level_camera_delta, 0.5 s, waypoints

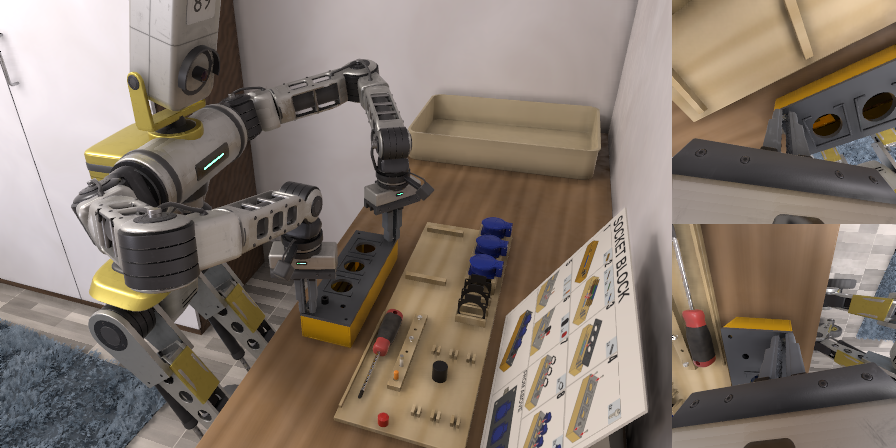R -74 637 788, 0 100 0, -100 0 8, 7. L 96 638 1019, 0 100 0, -87 0 -50, 8. Base. Camera 707, -2 51 86, 100 4 0

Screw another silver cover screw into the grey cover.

R500499500500487500515 L499499501500487500515 B500500500
